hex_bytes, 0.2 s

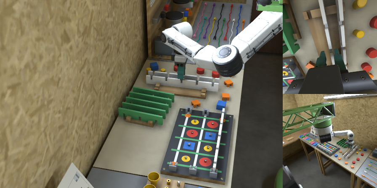R 145 996 1525, 0 100 0, 27 0 96, 26. Base. Camera 1081, -3 59 81, 100 4 0

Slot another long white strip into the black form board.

8058067FE7FF7FB7F4B9F800800800
